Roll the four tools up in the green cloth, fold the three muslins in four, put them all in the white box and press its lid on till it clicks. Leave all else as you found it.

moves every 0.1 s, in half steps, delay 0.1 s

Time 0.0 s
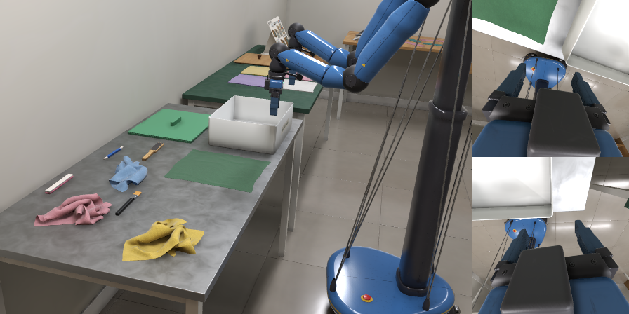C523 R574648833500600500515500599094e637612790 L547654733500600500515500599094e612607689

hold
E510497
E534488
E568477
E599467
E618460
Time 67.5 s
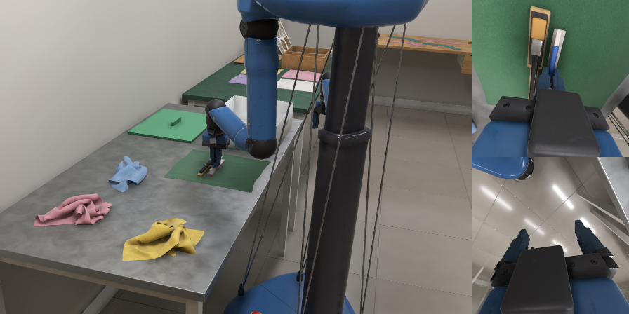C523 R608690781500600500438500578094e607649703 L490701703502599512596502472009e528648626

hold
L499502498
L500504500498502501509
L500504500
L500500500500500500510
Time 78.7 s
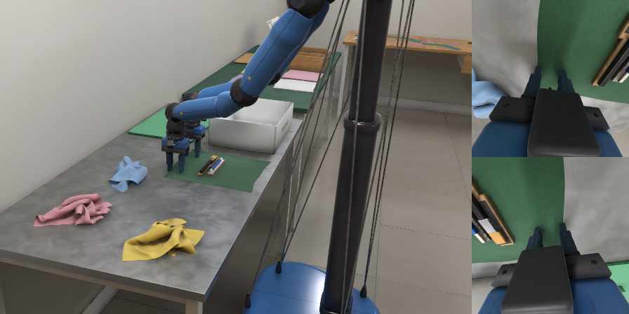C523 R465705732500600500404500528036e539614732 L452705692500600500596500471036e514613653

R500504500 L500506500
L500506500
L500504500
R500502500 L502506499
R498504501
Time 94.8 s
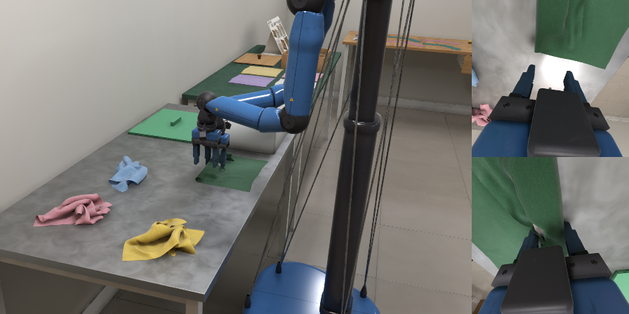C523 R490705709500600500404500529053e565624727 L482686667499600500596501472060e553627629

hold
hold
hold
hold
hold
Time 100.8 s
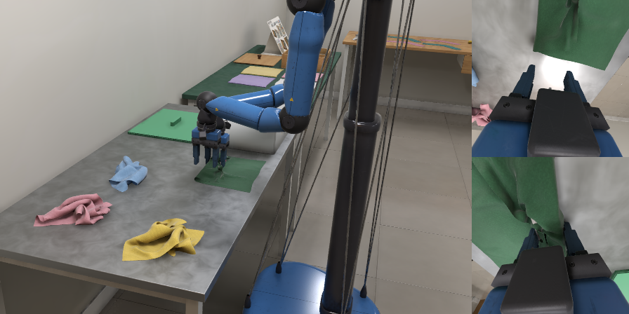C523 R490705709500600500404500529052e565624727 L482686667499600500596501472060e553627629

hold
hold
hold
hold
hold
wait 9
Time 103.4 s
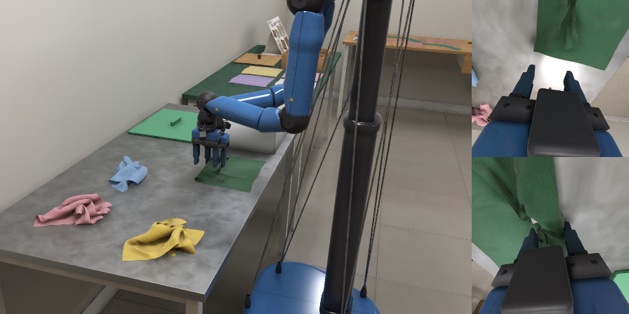C523 R490705709500600500404500529052e565624727 L482686667499600500596501472060e553627629

hold
hold
hold
R499500498500500500490
R501498498500500500520
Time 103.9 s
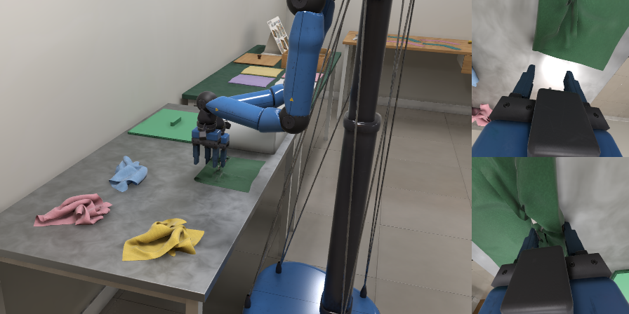C523 R490705709500600500404500529052e565624727 L482686667499600500596501472060e553627629

hold
R502496499499498498524
R502490501
R503480503500500500522
R504472507
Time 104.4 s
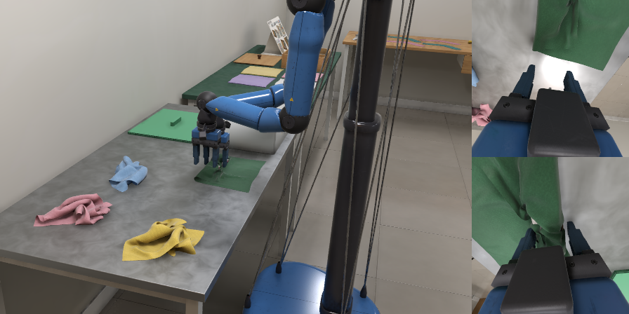C523 R490703709500600500404500528073e565624727 L482686667499600500596501472060e553627629

R505468509
R511468518
R515468529
R517468539
R519470544
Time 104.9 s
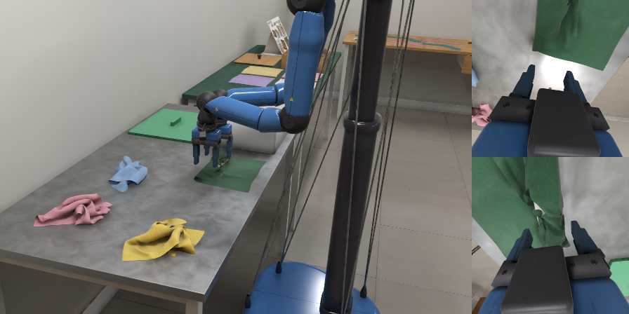C523 R492695714500600500404500528080e570625729 L482686667499600500596501472060e553627629

R516476539
R513484530
R506492515
hold
hold
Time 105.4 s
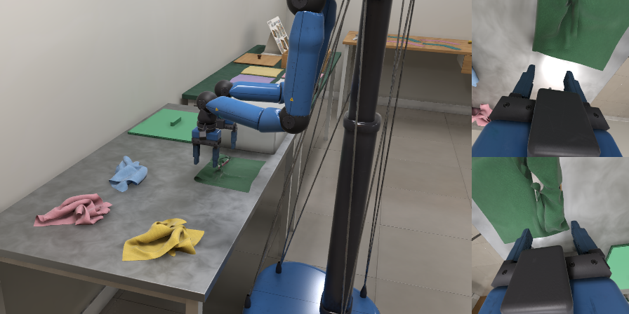C523 R496689723500600500404500528080e575626731 L482686667499600500596501472060e553627629

hold
hold
hold
hold
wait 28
R508500500500506500497 L508498498500492500497
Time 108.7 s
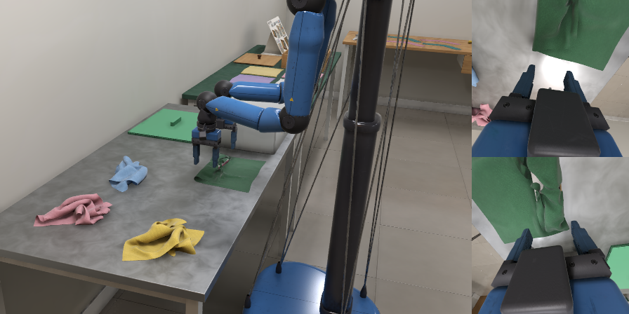C523 R496689722500600500404500528080e575626731 L482686667499600500596501472060e553627629

R516500499500514500500 L515500496500486500496
R522500498500520500500 L523502493500482500500
R526500497500524500493 L526502495500476500500
R530500497500526500500 L529502494500472500500
R532500497500530500496 L531502491499472498496
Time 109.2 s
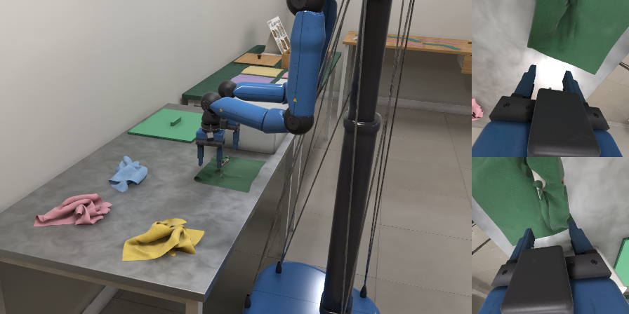C523 R500689722500600500409500541070e580626731 L487686666499600500599501486056e557626626

R534502496500532500500 L533504491499470498500
R537502498500532500497 L535504492500466500500
R539502497500534500500 L537504491500464500500
R538502495500536500497 L535504492500464500496
R536502496500536500500 L535506492500466500500
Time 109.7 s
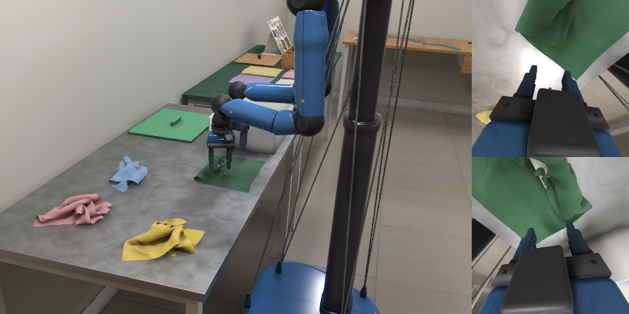C523 R510690721500600500426500567063e589626732 L496687663500600500599500517052e564626622

R537502498500534500496 L535508492500466500500
R535502498500534500500 L533506492500466500500
R532502497500534500497 L529506494500468500496
R530504497500532500500 L527508494499468498500
R529506498500530500497 L527510494501468498500
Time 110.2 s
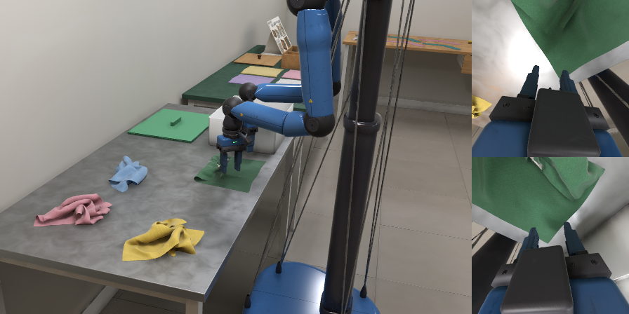C523 R520690721500600500453500588053e599625734 L505689661500600500588501548044e571624616

R529508498498532501500 L527512494502468499500
R530510497498534501497 L528514496500466500500
R532514497500536500500 L530516495500464500500
R532518497500536500500 L530518495500464500496
R530518497500536500500 L528520496500464500500
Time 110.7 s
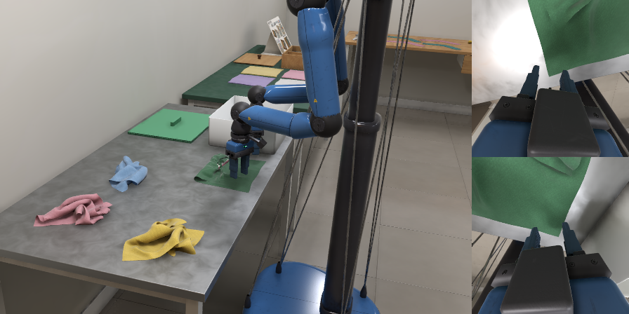C523 R528693720499600500483500599047e606624736 L513693660500600500567500574044e576622611

R529518498499536498495 L526520497500464500495
R527518499500532500500 L524518497500468500500
R524518497500530500497 L522518498500472500500
R522516498500526500500 L518516499500474500500
R518512499500520500497 L516514499500478500497
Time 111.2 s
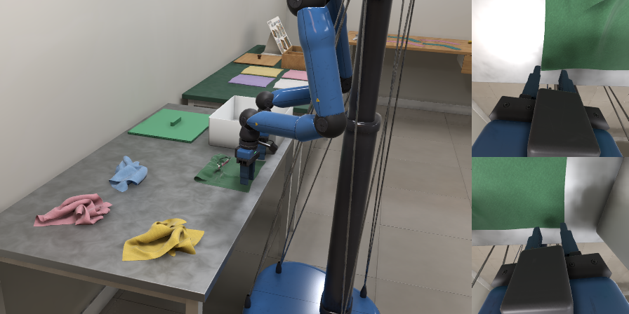C523 R536698719500600500516500599039e612622739 L520698659500600500540500592039e577621606

R512508499500514500500 L512510499502486499500
R508506500500510500500 L508506498502492499500
L502502499500496500500
hold
hold
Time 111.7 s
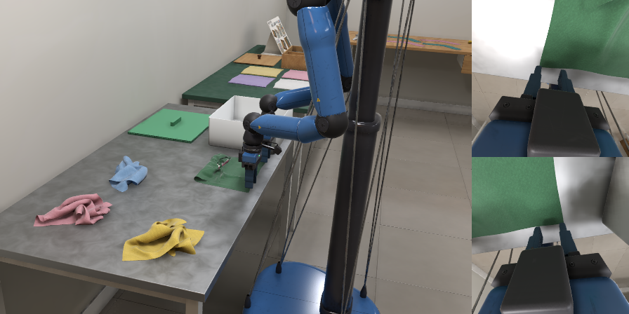C523 R539701719500600500529500596036e614621740 L523701659500600500528500596036e578620605

hold
R500504500498500501497 L500504500500500500497
R499510502498500501496 L499510498500500500496
R500514506 L499516498
R500516506 L501518498500500500497
R501514504500498500497 L499514498
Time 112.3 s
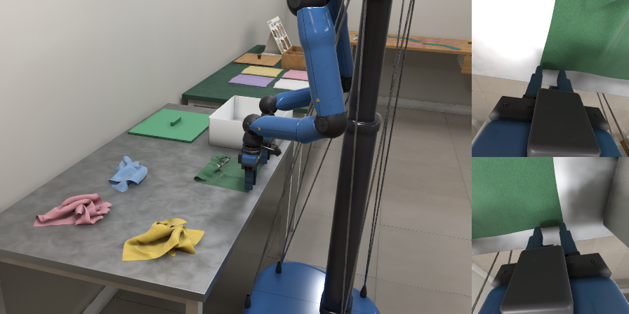C523 R539703720500600499528501596033e614621739 L523703659500600500528500596032e577621605

R501508502 L499508498
R501504502 L500504500
hold
hold
hold
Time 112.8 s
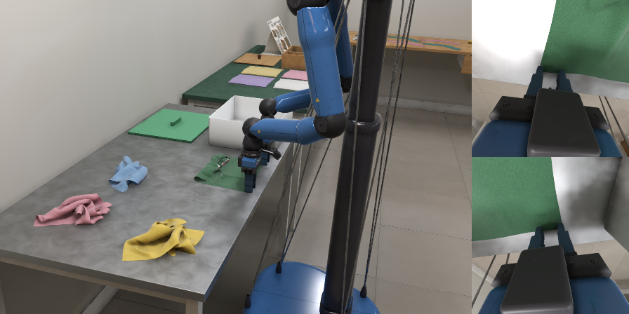C523 R539705720500600499528501596030e613621739 L523705658500600500528500596030e577621606

hold
hold
R500502500 L500502500
R500504500 L500504500
R500504500 L500504500
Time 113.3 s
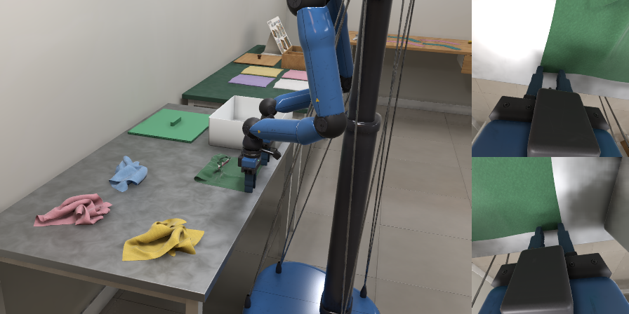C523 R539705720500600499528501596030e613621739 L523705658500600500528500596030e577621606

R500506500 L500504500
hold
R500506500499500498495 L500506500500500500495
R499506498 L501504502
R499504496500500500490 L501504504500500500490
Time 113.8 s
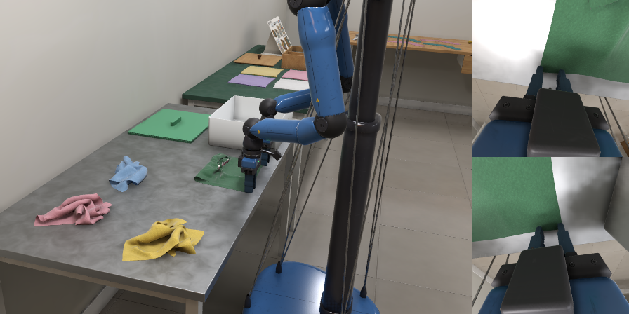C523 R539705720500600500528500596030e613621739 L523705658500600500528500596030e577621606

R498504494 L501504504
R498504494498500499490 L501504504499500498490
R501504496 L503504503499500498495
R501506496500500500494 L503504503500500500490
R499504496 L501504504
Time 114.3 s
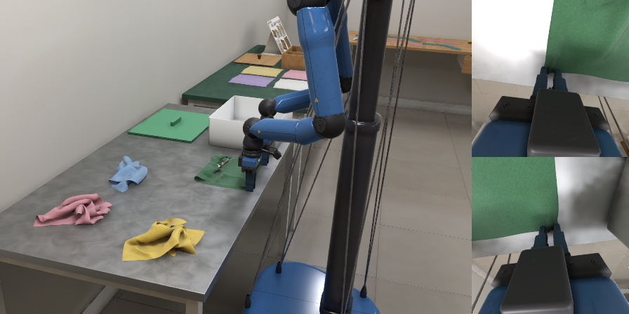C523 R539705719500600499528501596016e612622739 L523705660500600500528500596016e576621606

R499504496499500498497 L501504504499500498497
R499504496
R499504496 L501506504500500500495
R499506496
R499504496500500500500 L503504503
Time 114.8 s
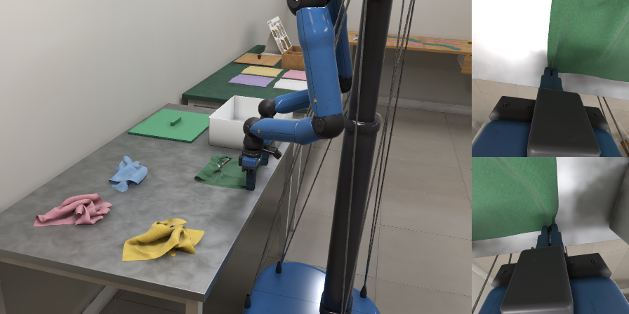C523 R539705718500600499528501596007e612622740 L523705661500600500528500596002e575621605

hold
R499504498
L500506500
hold
hold
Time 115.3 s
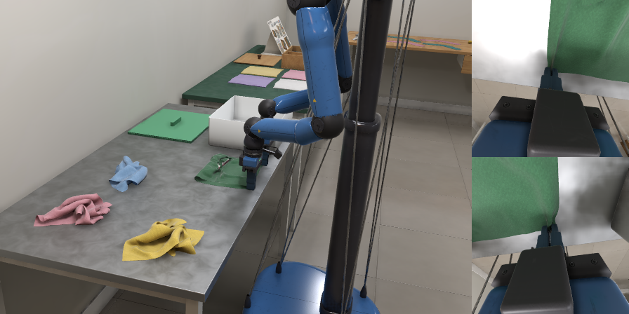C523 R539705718500600500528500596007e611622740 L524705661499600500528500596002e575621605

L500504500
hold
hold
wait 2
R498486501 L492486502
R495468504 L485470504499498498500
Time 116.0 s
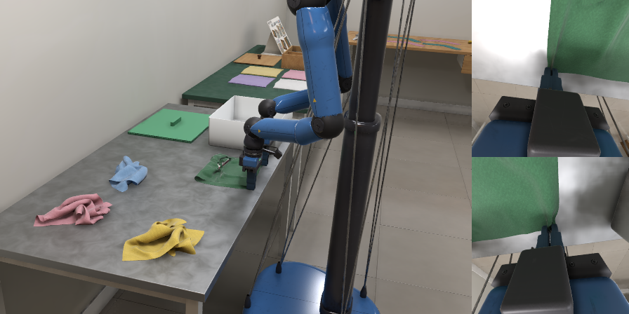C523 R539705718500600500528500596006e611622740 L524705661500600500528500596002e575621605

R489458505500500500495 L479460506
R485456506499500498500 L477456507498500499500
R481458508 L477456507
R478460509501500496500 L475458507499500496500
R473460508500500494500 L472460510498500494500
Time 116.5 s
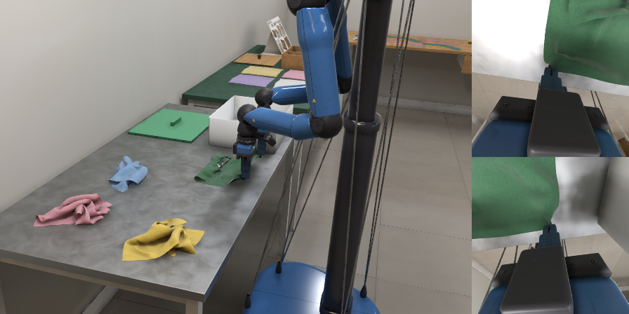C523 R535694719501600499528501596002e611622738 L518694663501600499528500596002e575622608

R470462511498500494500 L470464511498500494500
R466466512498500494500 L468466511498500494500
R466468512498500494500 L470468511496500495500
R465472510498500494500 L467474509496500495500
R462478511498500494500 L462478511498500494500
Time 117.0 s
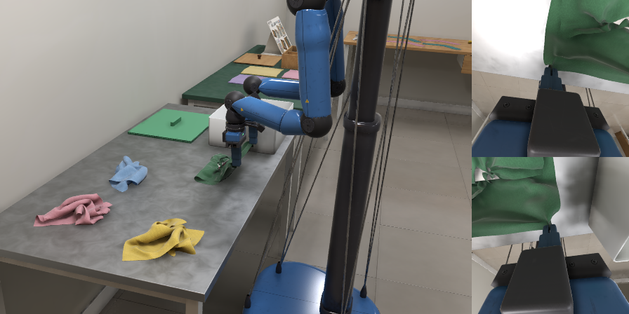C523 R526684722507600498528501596002e603625734 L509684666507600498528500596002e569625616

R456480513498500494500 L456480515498500494500
R451480516500500494500 L451480516498500494500
R445482518500500494500 L445482518498500492500
R445484518498500492500 L445484518498500492500
R451486516498500492500 L450486515498500494500
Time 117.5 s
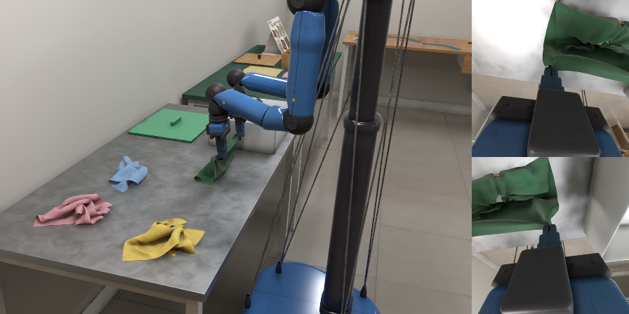C523 R513678726513599496528500596002e587626732 L496678670513599496528500596002e556627627

R458488512498500494500 L458486512497500497500
R469490509 L469490509497500497500
R481494506499500498500 L481494506
R490496503 L490498503
hold
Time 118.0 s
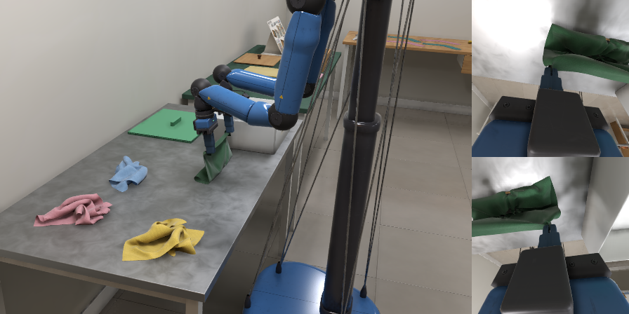C523 R503676729517598495528500596002e573626732 L486676673517598495528501596002e545626634

hold
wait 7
L500498500
hold
hold
hold
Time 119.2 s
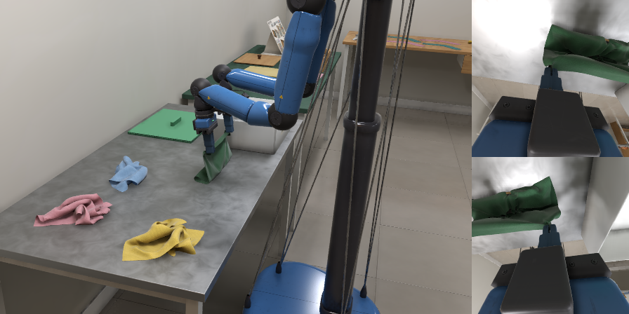C523 R503676729517598495528500596002e573626732 L486676673517598495528501596002e544626634

hold
hold
hold
hold
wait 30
R498500501500494500500 L498500501502506499500
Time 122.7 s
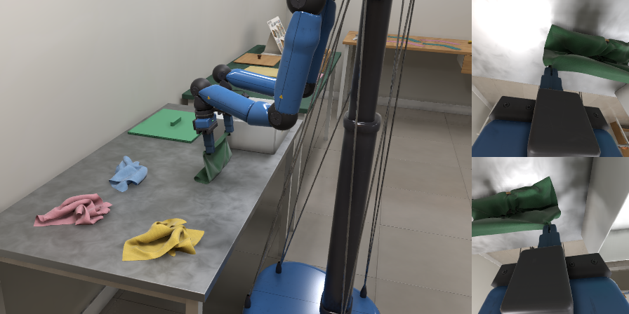C523 R503676729517598495528500596002e573626732 L486676673517598495528501596002e544626634

R494502502498488501500 L494500502504512499500
R492502502499484502500 L493502504504518499500
R490502503497480503500 L491502505504522499500
R488502501497474503500 L491502505504524501500
R488502503496472501500 L488502503504526501500
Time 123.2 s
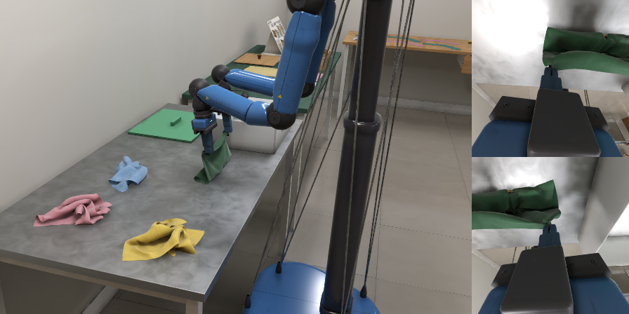C523 R501676730516599495516502599002e572626732 L485676673517598495540497592002e543626635

R488502503497470503500 L487502504504530501500
R486502502495470504500 L487500506506532500500
R486502502495468504500 L487502506506532500500
R487504504497468503500 L487504506506532500500
R487504504497468503500 L487504506504534501500
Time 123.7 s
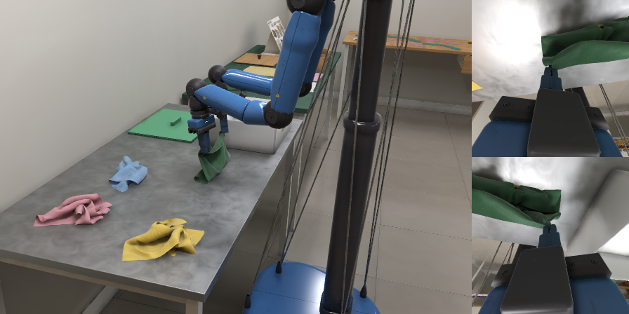C523 R498677730515599495487507599002e569625732 L481677675515599496564493576002e541625636

R486502502497466503500 L487502506504534501500
R487502504497468503500 L489502505506532500500
R487504504495470504500 L488504503506530500500
R488504501495470504500 L488504503504530499500
R490504501497470503500 L488504503504530499500
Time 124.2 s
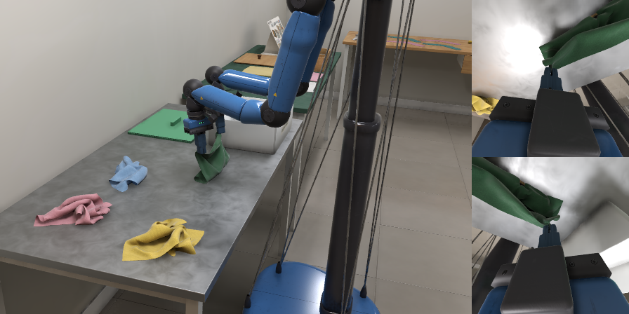C523 R494678731513599496457509590002e566625732 L478678676514599497585490552002e538625637

R488506503499468502500 L489504505504532501500
R487508504497466503500 L489506505504534501500
R486508502497466503500 L489508505504534501500
R488508503497464503500 L488508503504536501500
R488508503497464503500 L488508503506536500500
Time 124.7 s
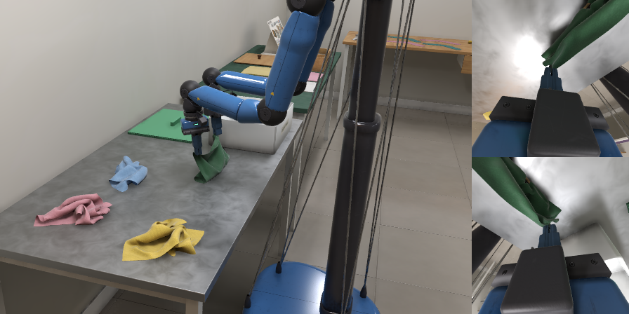C523 R490680732512599497431511571002e563624732 L475680677513599496597488523002e536624639

R487510504497464503500 L487510506506536500500
R488510501497464503500 L487510506505536503500
R488510501497464503500 L489510505505536503500
R488508503497466503500 L490510503504534501500
R490508503497470503500 L490508503504530501500
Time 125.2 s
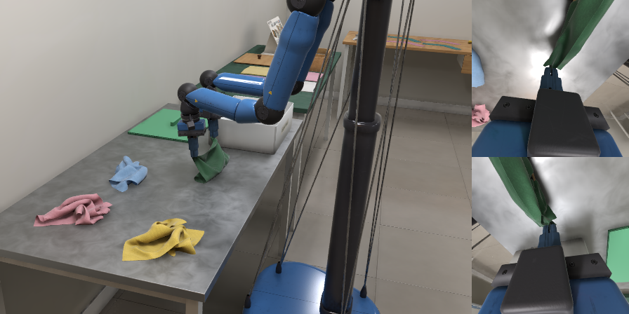C523 R487683733510599498410510543002e561624732 L471683679511599497599489487002e534623640

R490508503497472503500 L490508503502528501500
R492508502499474502500 L491508505502526501500
R492506500499478502500 L493506504502522501500
R494504500499484502500 L494504502502516501500
R496502501499488502500 L496502501502512501500
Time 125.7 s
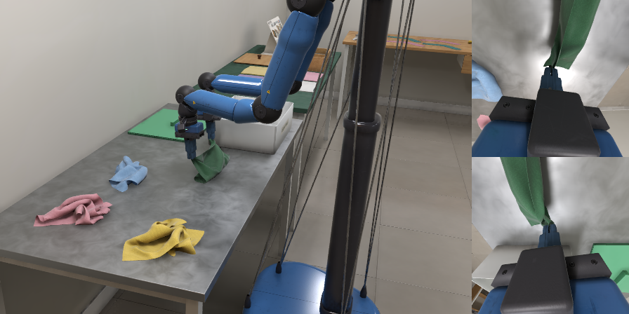C523 R484685733509600498402509518002e559623732 L469685680509600497592490462002e532623641

R498502501500492500500 L498502501502508499500
hold
hold
hold
hold
hold
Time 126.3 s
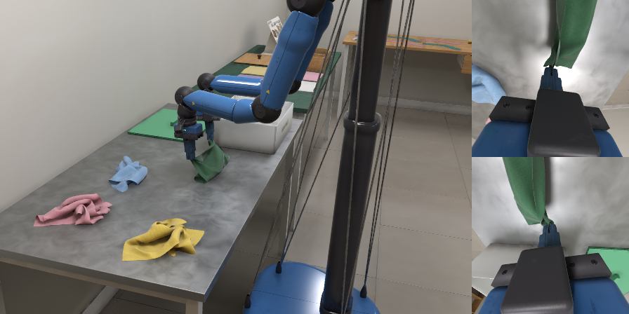C523 R484686733509600498401509512002e558623732 L468686680509600498589491456002e532623641

hold
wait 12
R497504503498492501500 L496504499501508502500
R492508507499482502500 L490508501501518502500
R488514508499476502500 L485514500501524502500
R486518508499472502500 L481518499502528501500
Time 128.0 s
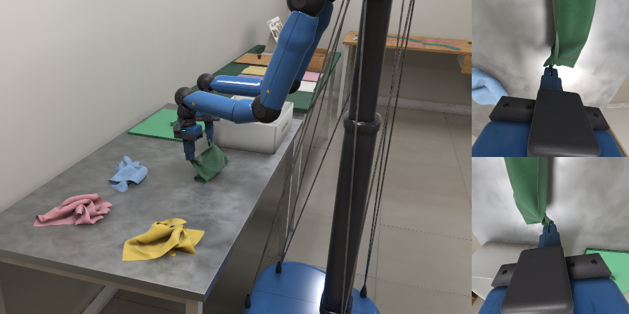C523 R483687734508600498400508505002e558623733 L467687680508600498586492450002e531623641

R482520511499468504500 L479522500503530503500
R481522512499468504500 L480524502503532503500
R484526509499470504500 L482524501503532503500
R484528509500470506500 L480526502504530505500
R482530509500470506500 L480532502502530506500
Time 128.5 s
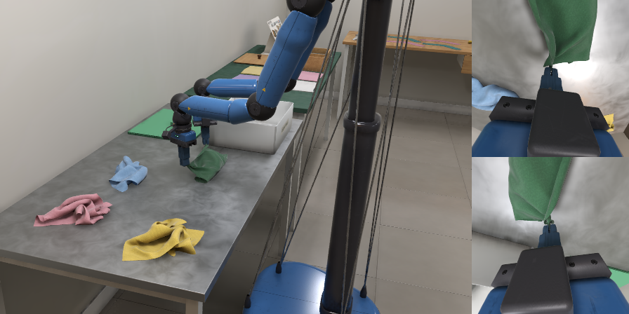C523 R478693737506600498403505476002e554621733 L462693680506600498568495427002e527621643

R481534508502470508500 L480534504502528506500
R485532506502474508500 L484530503502524508500
R489522505502482506500 L488522501502518506500
R495510504501492502500 L496512499501510502500
hold
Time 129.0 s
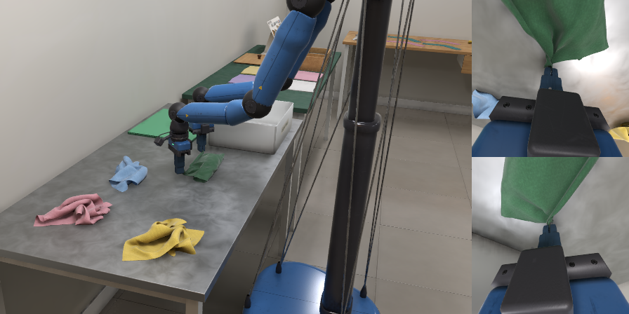C523 R474701739500600500412500453002e550620734 L457701681500600499549499413002e524620644

hold
L500500500
hold
hold
hold
